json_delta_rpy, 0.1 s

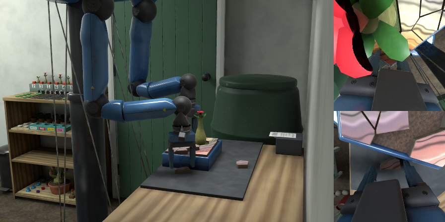R 368 -147 48, 0 0 -100, 88 48 0, 70. L 317 114 101, 0 -1 -100, -83 -56 0, 44. Base. Camera 782 -1490 546, -32 92 -20, 94 33 -1

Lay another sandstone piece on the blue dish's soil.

{"right": {"position": {"x": 0.6, "y": 0.0, "z": -2.1}}, "left": {"position": {"x": -0.1, "y": 0.4, "z": -3.7}, "grip": 0.36}}
